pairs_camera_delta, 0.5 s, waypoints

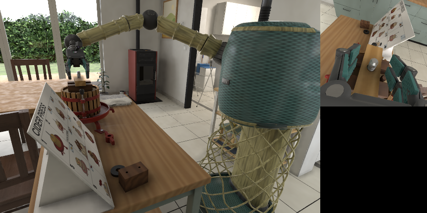R -386 -158 866, 34 79 -50, -90 12 -42, 66. Camera 1239, 4 -94 -35

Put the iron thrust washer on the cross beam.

position x=+32 y=-13 z=-57 rotation rx=+0.0 ry=+0.5 rz=+0.1 grip=-1
